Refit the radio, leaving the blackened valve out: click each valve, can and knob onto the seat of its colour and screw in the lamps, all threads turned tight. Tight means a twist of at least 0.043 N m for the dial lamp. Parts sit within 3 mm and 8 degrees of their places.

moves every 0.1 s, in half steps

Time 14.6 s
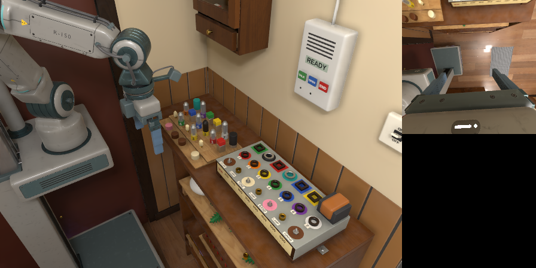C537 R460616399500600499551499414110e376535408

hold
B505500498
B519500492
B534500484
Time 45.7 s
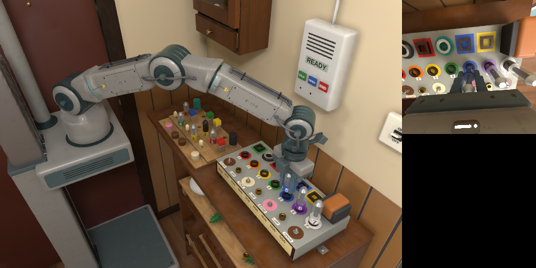C537 R554671401499600500547501412025e476584432

R506506497
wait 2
R500498500
hold
R500504500
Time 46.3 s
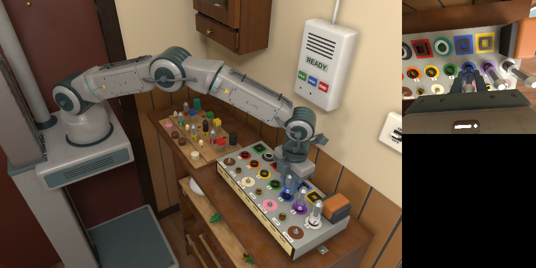C537 R554671401499600500548501412025e476585432

R501516501
R501528501
R500534500
R500536500
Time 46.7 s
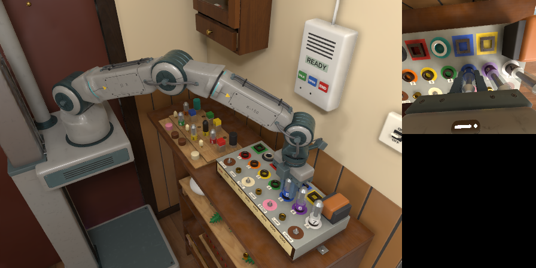C537 R554675401499600500548501412025e477588431

R500540500
R503548500
hold
hold
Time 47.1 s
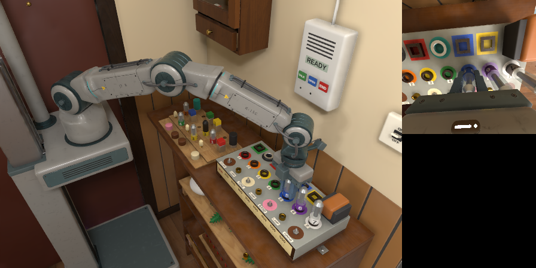C537 R554676401500600500547500412025e478589431

R501530501
R501514501
R501504501
R501496501
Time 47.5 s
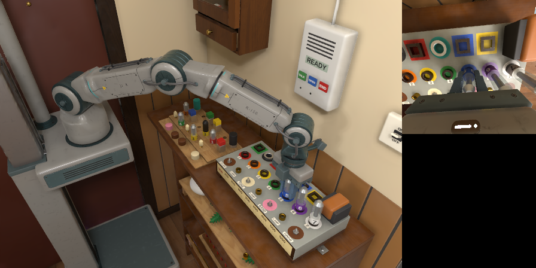C537 R554676401500600500547500412025e477587431

R500494500
hold
hold
R501494501501500501513
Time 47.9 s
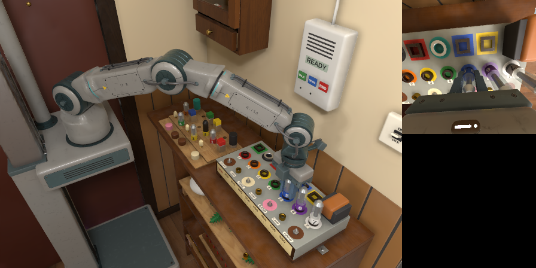C537 R554676401500600500547500412025e477587431

hold
hold
hold
R500488500
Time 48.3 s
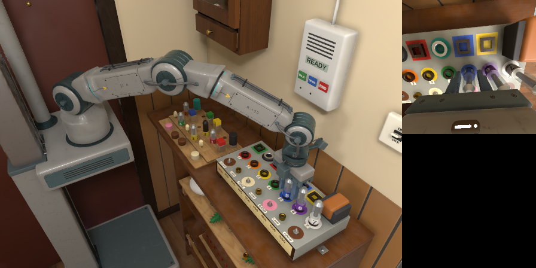C537 R555675401499600501547501412038e477587431

R500466500
R499434499
R497400500
R494392508
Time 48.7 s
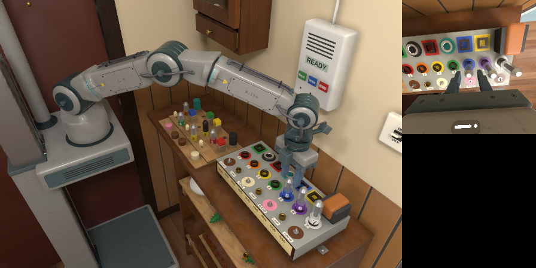C537 R555658401499600501547501412038e475581432

R485410522
R467444547
R444472575
R429494597
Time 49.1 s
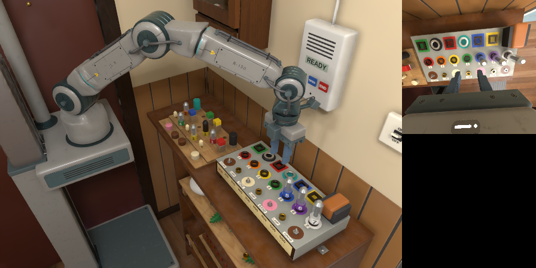C537 R546648413499600501547501412038e468564438

R423506605
R423516605
R423520605
R423520605
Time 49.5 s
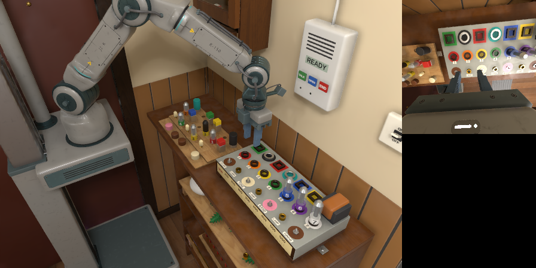C537 R529651436500600500547500412038e456548450

R424520604
R424522604
R424522604500500500500
R424520604
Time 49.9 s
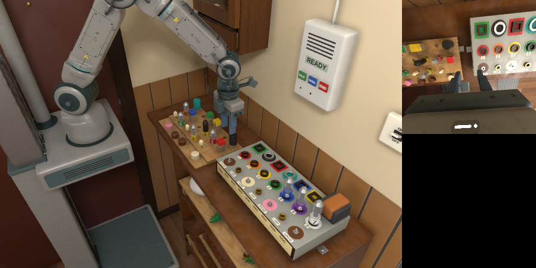C537 R513655459500600500547500412038e447539460

R424520604
R424522604
R424522604
R424520604
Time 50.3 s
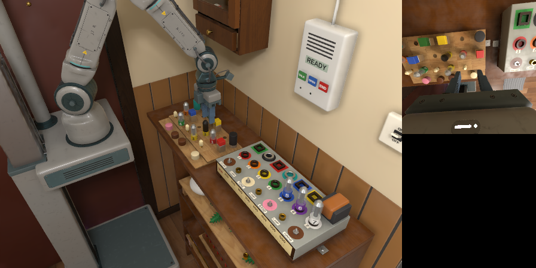C537 R498659479500600500547500412038e440534470

R424520604
R426522603
R426526603
R427532601
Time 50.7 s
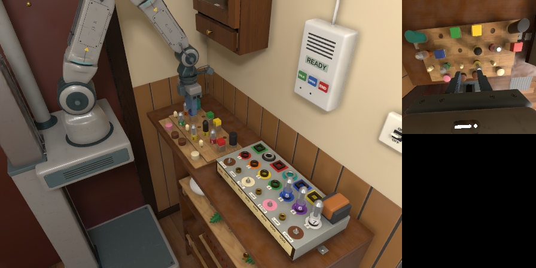C537 R482664501500600499547499412038e435533481

R429538600
R442542582
R462542551
R482530525
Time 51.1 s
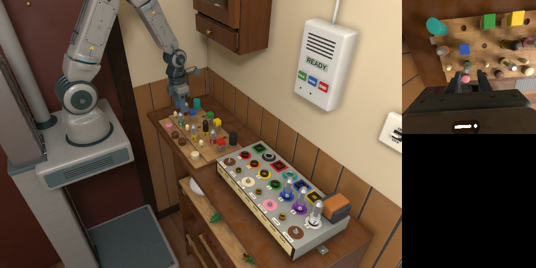C537 R469674518500600499548499412038e435537493

R494514508
hold
hold
hold
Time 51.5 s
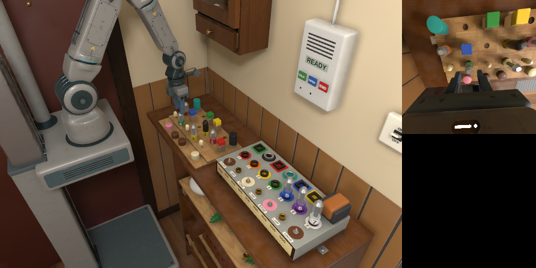C537 R469675519500600499547500412038e436538494

R501522499
R500544500
R501558501
R501558501
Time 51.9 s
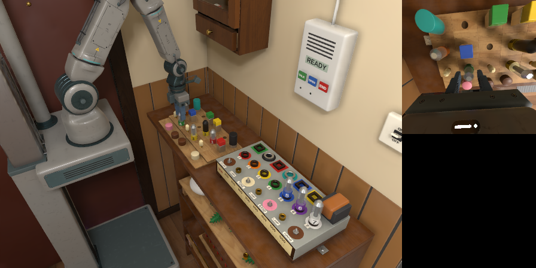C537 R469684519500600499547500412038e441542498

R501550499
R501538499
R500520500
hold
